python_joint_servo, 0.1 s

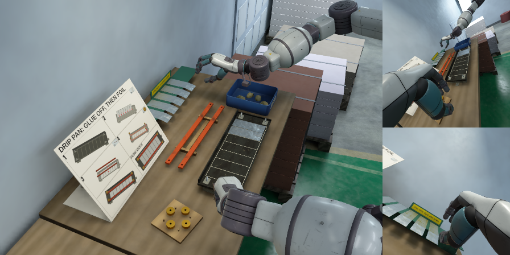R joints 101 43 -101 96 -13 -55 105, 929 -159 137, 71 0 -71, 71 1 71, 36, tips 21 30 153, 30 86 155, 6 86 154. L joints 38 95 -28 102 136 -49 -66, 582 517 163, 10 -14 -98, -57 81 -17, 34, tips 21 -31 153, 30 -85 155, 6 -85 154. Torso joints 485. Base. Camera 425 1113 962, 31 -71 -64, -92 -40 0
right.servo_j([1.760, 0.743, -1.755, 1.674, -0.225, -0.955, 1.836])
right.gripper.move(0.036)
right.move_thumb(0.021, 0.030, 0.153)
right.move_index(0.030, 0.086, 0.155)
right.move_middle(0.006, 0.086, 0.154)
left.servo_j([0.666, 1.653, -0.496, 1.772, 2.365, -0.857, -1.160])
left.gripper.move(0.034)
left.move_thumb(0.021, -0.031, 0.153)
left.move_index(0.030, -0.085, 0.155)
left.move_middle(0.006, -0.085, 0.154)
torso.move(0.485)
base.move(0.000, 0.000, 0.000)

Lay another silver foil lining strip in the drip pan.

right.servo_j([1.729, 0.707, -1.753, 1.599, -0.260, -0.924, 1.867])
right.move_middle(0.006, 0.087, 0.155)
left.servo_j([0.666, 1.648, -0.491, 1.769, 2.359, -0.862, -1.155])
left.move_thumb(0.022, -0.031, 0.153)
